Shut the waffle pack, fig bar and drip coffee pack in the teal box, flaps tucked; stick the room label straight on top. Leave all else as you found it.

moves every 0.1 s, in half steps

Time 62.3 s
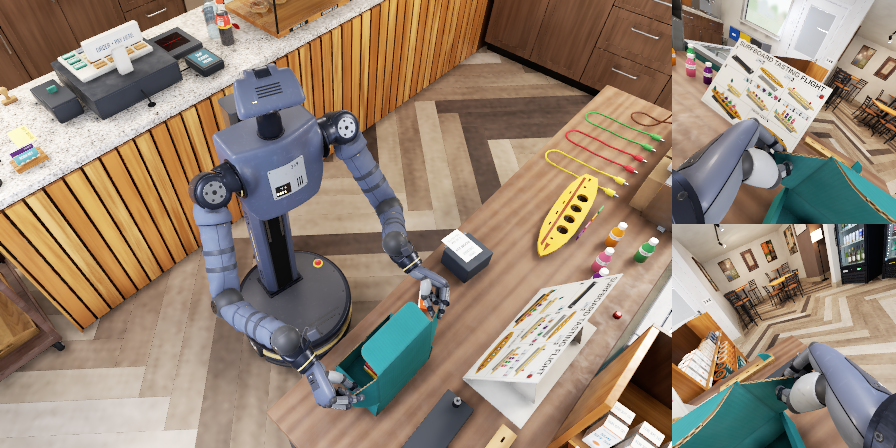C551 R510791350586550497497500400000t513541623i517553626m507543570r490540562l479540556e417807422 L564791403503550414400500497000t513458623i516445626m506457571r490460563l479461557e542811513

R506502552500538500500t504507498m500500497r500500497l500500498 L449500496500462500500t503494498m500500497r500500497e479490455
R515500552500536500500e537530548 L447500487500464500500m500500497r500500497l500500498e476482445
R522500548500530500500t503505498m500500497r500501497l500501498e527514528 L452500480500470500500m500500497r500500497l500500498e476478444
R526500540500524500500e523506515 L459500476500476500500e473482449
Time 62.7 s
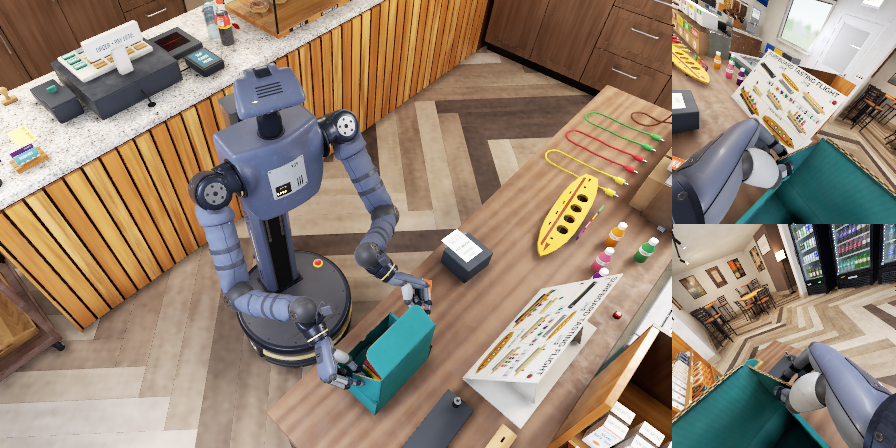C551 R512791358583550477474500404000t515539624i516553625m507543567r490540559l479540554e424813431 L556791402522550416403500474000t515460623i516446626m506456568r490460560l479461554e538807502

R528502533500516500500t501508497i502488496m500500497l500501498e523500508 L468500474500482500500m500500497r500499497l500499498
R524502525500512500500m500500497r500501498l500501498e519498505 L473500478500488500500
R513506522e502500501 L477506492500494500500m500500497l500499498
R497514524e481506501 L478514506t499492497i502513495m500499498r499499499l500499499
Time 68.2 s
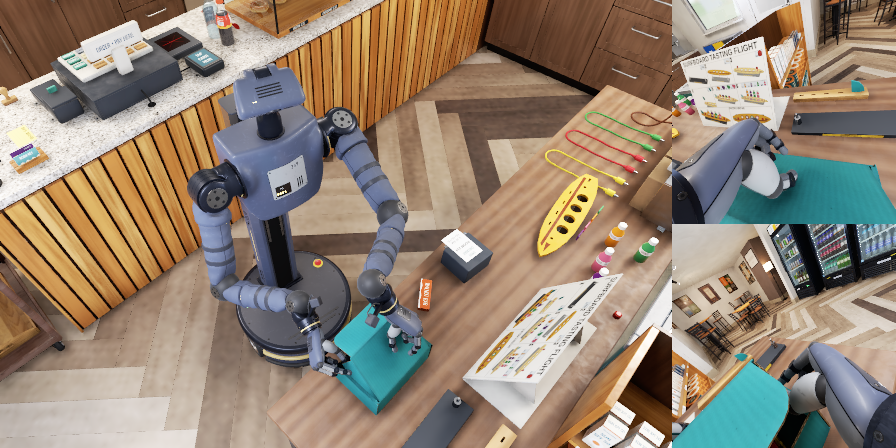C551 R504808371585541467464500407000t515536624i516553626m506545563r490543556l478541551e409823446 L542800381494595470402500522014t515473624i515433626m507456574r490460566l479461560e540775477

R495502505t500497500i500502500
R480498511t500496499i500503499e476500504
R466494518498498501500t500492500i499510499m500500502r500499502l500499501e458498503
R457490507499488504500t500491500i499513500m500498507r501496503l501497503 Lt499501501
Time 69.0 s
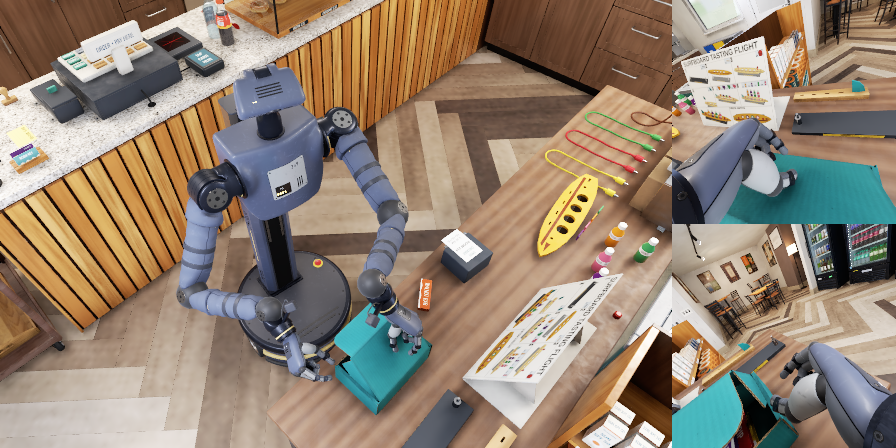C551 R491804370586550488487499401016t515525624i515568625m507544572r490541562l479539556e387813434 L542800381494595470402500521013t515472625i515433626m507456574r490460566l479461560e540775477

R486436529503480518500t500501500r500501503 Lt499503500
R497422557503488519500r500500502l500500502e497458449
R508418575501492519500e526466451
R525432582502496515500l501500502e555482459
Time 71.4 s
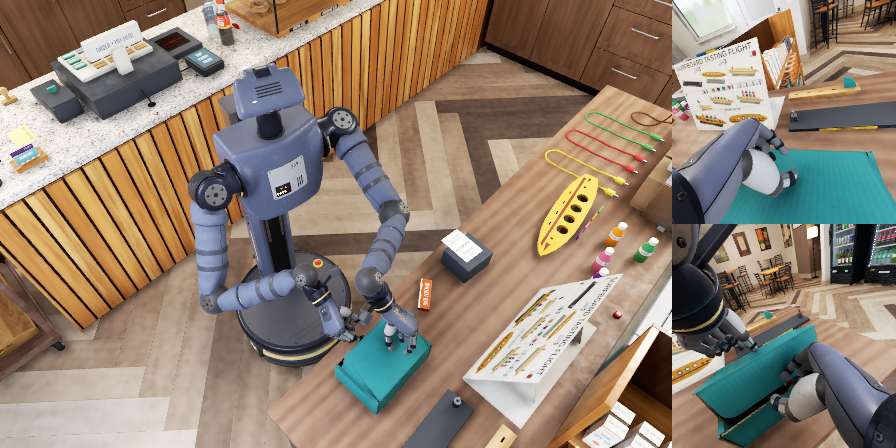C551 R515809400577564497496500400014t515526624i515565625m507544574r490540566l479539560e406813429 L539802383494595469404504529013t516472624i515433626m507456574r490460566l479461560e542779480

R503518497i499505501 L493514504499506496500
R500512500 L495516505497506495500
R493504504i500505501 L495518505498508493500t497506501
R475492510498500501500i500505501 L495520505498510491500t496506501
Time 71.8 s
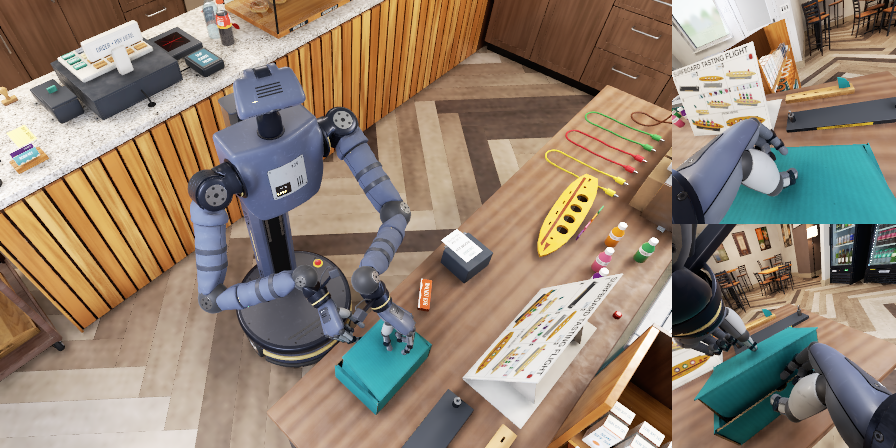C551 R513811401577564497496500400014t515526624i515567625m507544574r490540566l479539560e404814430 L538805384497595468406508534012t517472624i515433626m507456574r490460566l479461560e543781482

R459484512495498503500 L493522504498510491500t496507501
R460480501484496504500i500503500 L492522506496504491500t495507500
R470478489472494505500i500498499 L494520507496500491500
R479476478460494508500i500497499e467480483 L494520507496498491500
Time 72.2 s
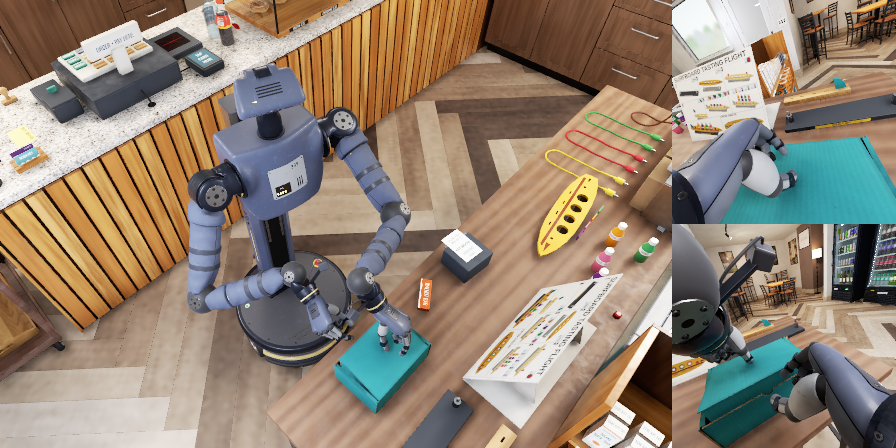C551 R505807399574566489499484401016t515526624i515569625m507544574r490540566l479539560e396812430 L537808385502594465408515537014t515474624i515433626m507456574r490460566l479461560e543784484

R486476469454494508500e470478479 L496522507496496491500
R489478466452492507500 L496520505
R488482468454492510500i500499500 L499518502499498496500
R488480468454492510500 L499514502
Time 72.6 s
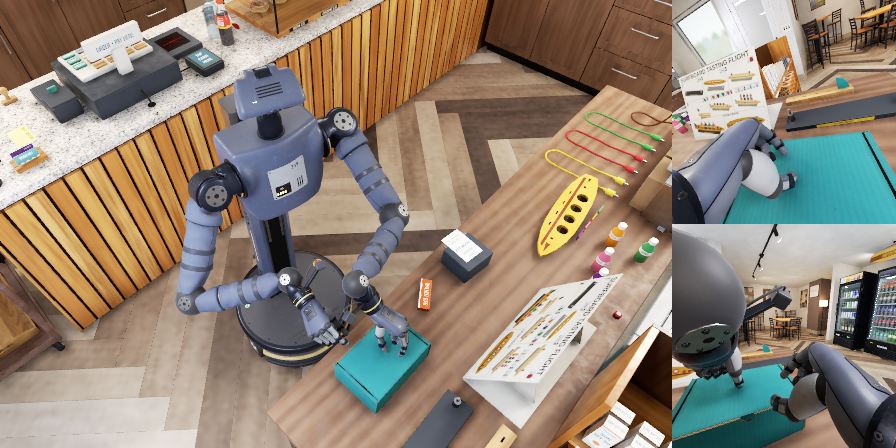C551 R503802391571564470507451413015t515526624i515568625m507544574r490540566l479539560e390808426 L536812386507593464408520535015t514475624i515433626m507456574r490460566l479461560e542786485

R489480466454492510500 L499512502t498504501
R489484466454492508500 Lt498504501
R490486468457492507500e473480492 L502504501
R490488470460494508500 L502486501
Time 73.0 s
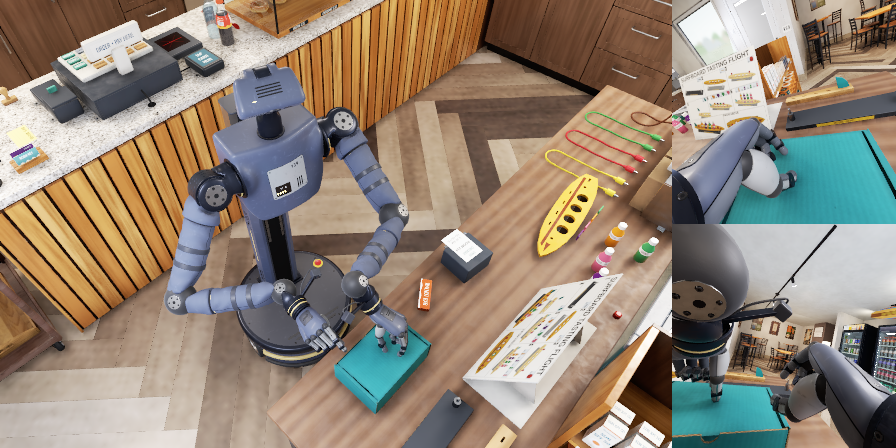C551 R500799385569556455515428433015t515526624i515568625m507544574r490540566l479539560e383804424 L536812386507593464408520535014t514474624i515433626m507456574r490460566l479461560e542787485

R491488473467496507500 L507462506500500500500t499504501e515482498
R492492477472496505500 L521444522498502501500t501499500e536482514
R494492484476496504500 L538442544495504505500t502496500e552490537
R495494488481496503500 L558454566493506509500t502496499e567502564
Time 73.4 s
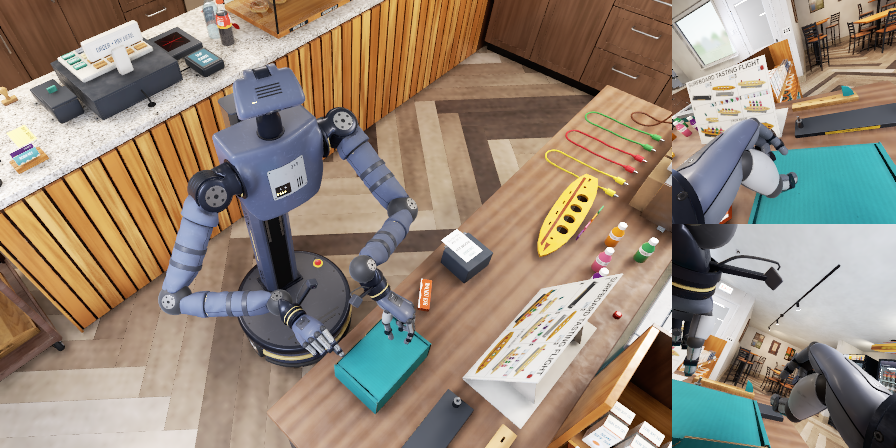C551 R498796379569547445521414453015t515526624i515568625m507544574r490540566l479539560e380802423 L541800392504592461409519536016t514475625i515433626m507456574r490460566l479461560e549784489

R498496491487498503500 L571464582493506509500e572508584
R500498494493498502500 L572470584493506509500e568506592
L567470579492508508500e560500591
L559472571494506507500e549498586
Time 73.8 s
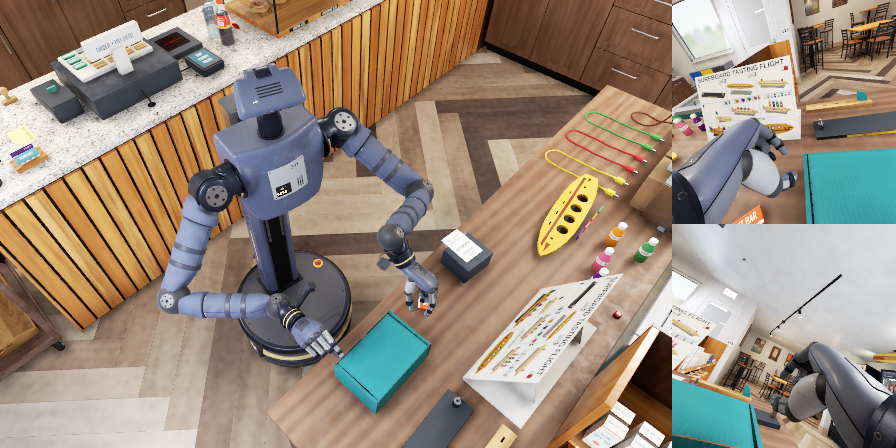C551 R498796377569546444523413457015t515526624i515568625m507544574r490540566l479539560e379801423 L557794410496590456409515540014t515474624i515433626m507456574r490460566l479461560e564785508

L553476563494506507500e539494577
L546480552494504507500
L538484544496504505500
L530486533497504503500
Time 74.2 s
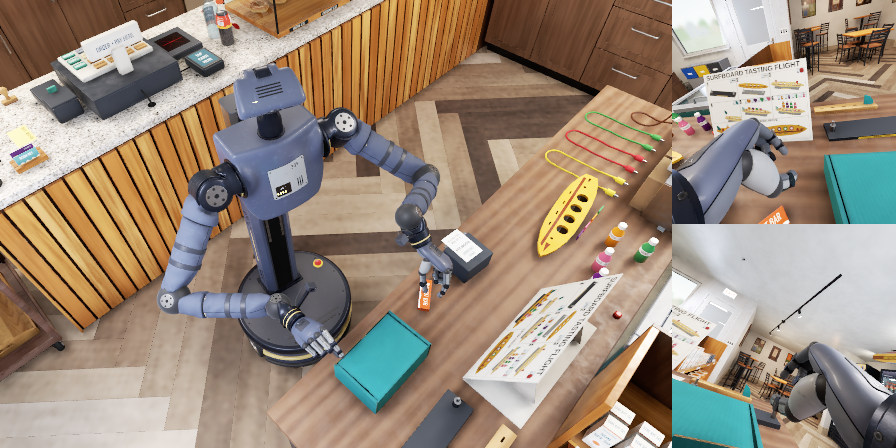C551 R498796377569546444523413457015t515526624i515568625m507544574r490540566l479539560e379801423 L566789421491588453410513542014t515474624i515433626m507456574r490460566l479461560e571784523

L522490525
L513496514
hold
L500500500
hold
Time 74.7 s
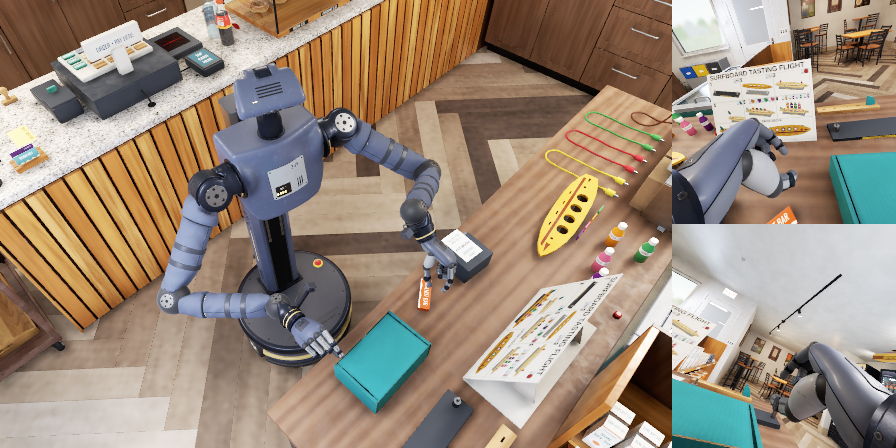C551 R498796377569546444523413457015t515526624i515568625m507544574r490540566l479539560e379801423 L568789424490588453410513543014t515474624i515433626m507456574r490460566l479461560e573783528

hold
hold
L498498499499500502500
hold
L500500500500500500500
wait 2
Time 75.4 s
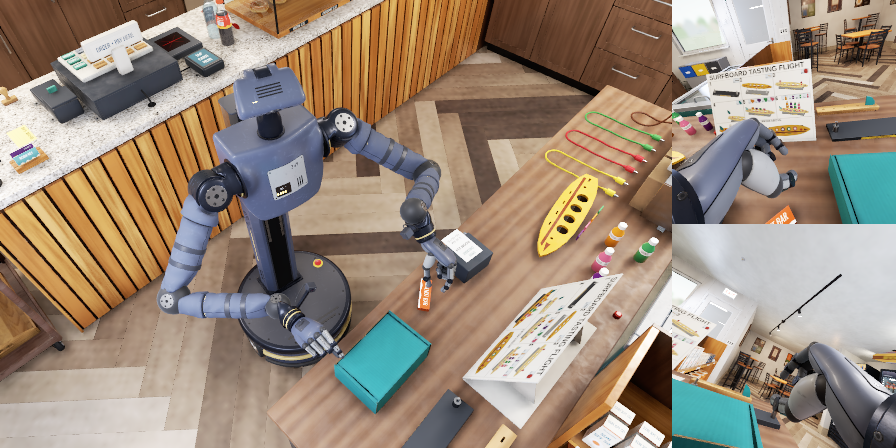C551 R498796377569546444523413457015t515526624i515568625m507544574r490540566l479539560e379801423 L568788424489587453410512543014t515474624i515433626m507456574r490460566l479461560e572783528

B499500503
B497500510
B495500520
R501498502 L501498504 B492500530
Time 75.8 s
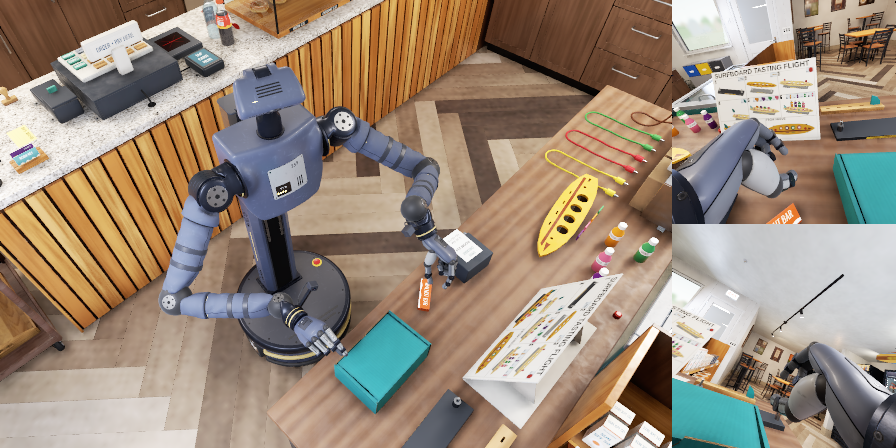C551 R502796380571546446524413458015t515526624i515568625m507544574r490540566l479539560e381801422 L570789428491588453409512540014t515474624i515433626m507456574r490460566l479461560e572783532

B489500540
B486499549
R501498504 B484499557
B482499563
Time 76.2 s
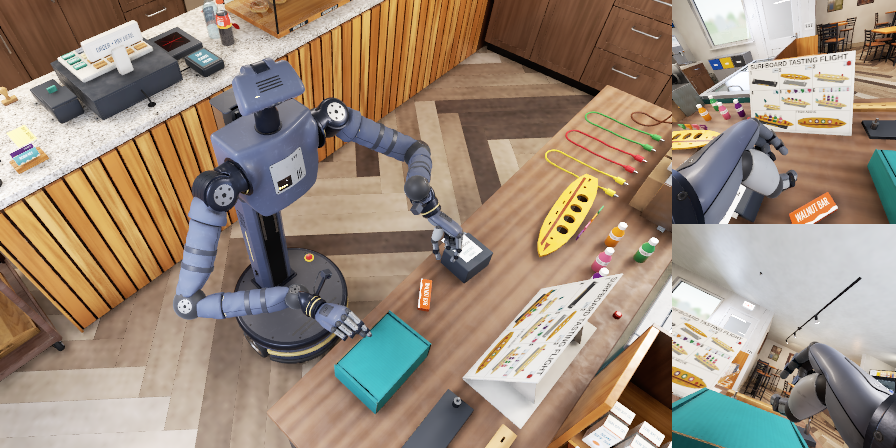C551 R516796392577546455529413461015t515526624i515568625m507544574r490540566l479539560e393801419 L578788448497588452405512529014t515474624i515433626m507456574r490460566l479461560e566783555

L499500502 B480499569
L499500502 B479499574
L499498504 B478498577
L499498502 B477498579
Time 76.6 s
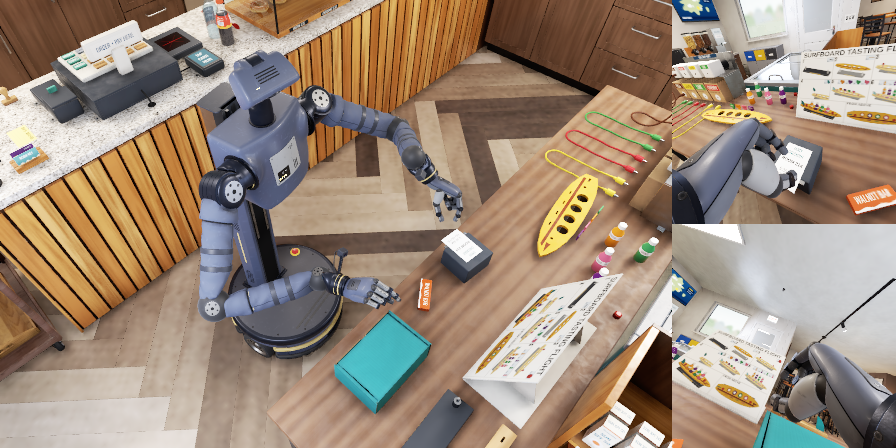C551 R540796421585546475538413469015t515526624i515568625m507544574r490540566l479539560e412801417 L586788491509588452401512505014t515474624i515433626m507456574r490460566l479461560e550783589

R500500500 B477498579
R500500500 B478498577
B479498575
B480498571
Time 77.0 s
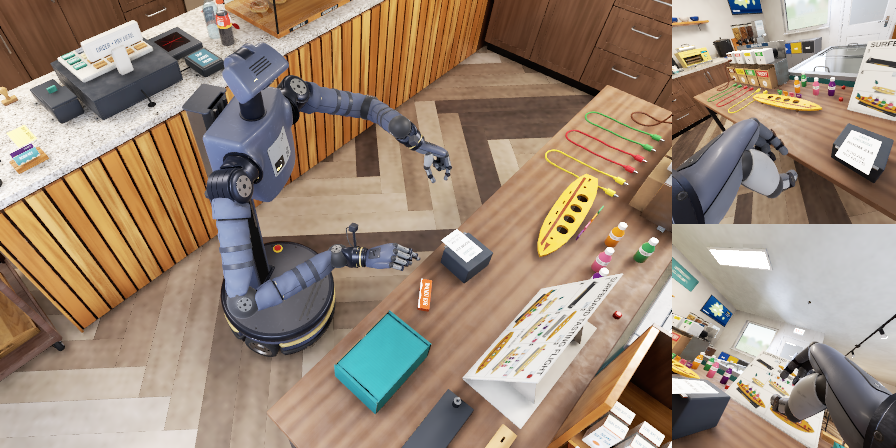C551 R554796450589546493543413478015t515526624i515568625m507544574r490540566l479539560e433801420 L584788528518587455402512484014t515474624i515433626m507456574r490460566l479461560e525783619

B481499566
B482499560
R499500498 B484499554
R499500498 B487499546
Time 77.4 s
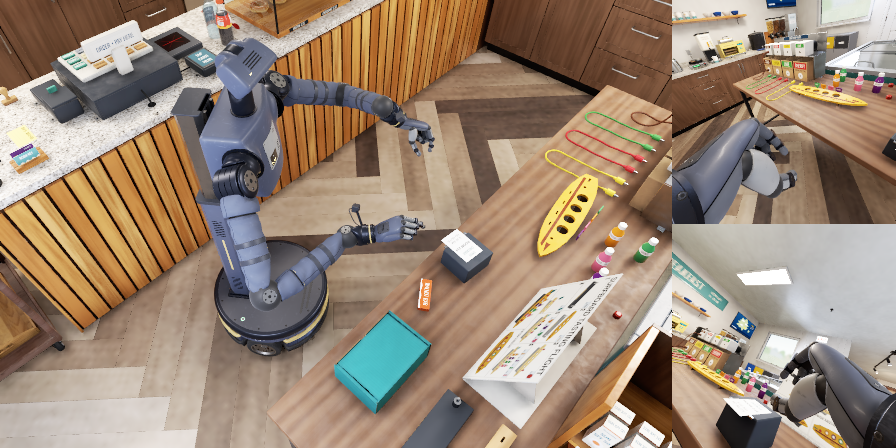C551 R561796482588546513547413488015t515526624i515568625m507544574r490540566l479539560e447801425 L574788565528587460408512463014t515474624i515433626m507456574r490460566l479461560e500783639

L501500498 B490499536
L503502497 B493499526
R501500496 B496499517
R499500496 L502500494 B498500507
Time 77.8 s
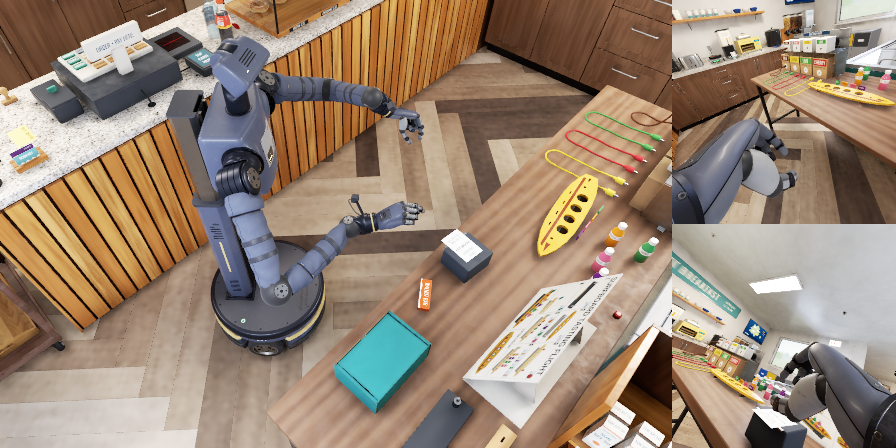C551 R562796495587546520548413492015t515526624i515568625m507544574r490540566l479539560e454801429 L568788578531587463411512455014t515474624i515433626m507456574r490460566l479461560e488783646

hold
hold
hold
R500500500
hold
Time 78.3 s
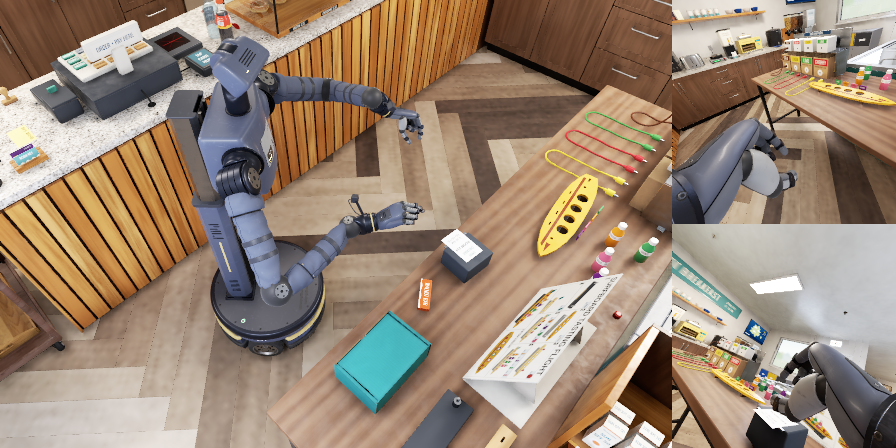C551 R562796495587546520548413492015t515526624i515568625m507544574r490540566l479539560e453801428 L568788578531587463412512455014t515474624i515433626m507456574r490460566l479461560e488783645

hold
R507504506500510500500
R513510512498522501500
R522514519496530501500
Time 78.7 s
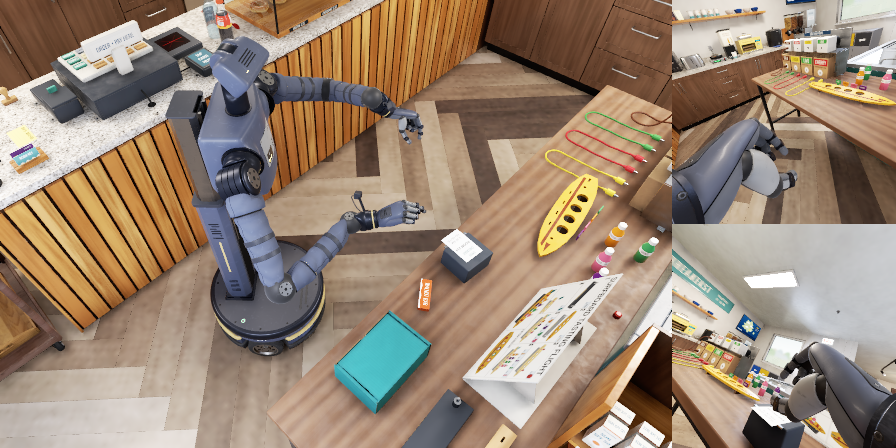C551 R564797496588546510547413488015t515526624i515568625m507544574r490540566l479539560e455804433 L568788578531588463412512455014t515474624i515433626m507456574r490460566l479461560e488783645

R527516522496536501500
R530520525496544501500
R534520526496548501500e550538612
R536522529495550503500e553526616
